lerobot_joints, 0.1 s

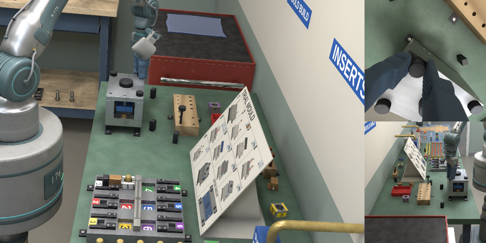R joints -64 36 96 -6 50 -148, 298 503 156, 5 -7 -100, 58 -81 9, 23. Torso joints 276. Base. Camera 658 -1260 967, -10 87 -48, 98 17 11
{"j1.pos": -63.9, "j2.pos": 36.0, "j3.pos": 96.0, "j4.pos": -5.9, "j5.pos": 50.2, "j6.pos": -147.9, "grip.pos": 26, "t1.pos": 275.8, "forward.pos": 0.0, "left.pos": 0.0, "turn_left.pos": 0.0}

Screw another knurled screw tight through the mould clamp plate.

{"j1.pos": -63.7, "j2.pos": 36.4, "j3.pos": 95.1, "j4.pos": -3.6, "j5.pos": 52.5, "j6.pos": -120.8, "grip.pos": 0, "t1.pos": 275.8, "forward.pos": 0.0, "left.pos": 0.0, "turn_left.pos": 0.0}
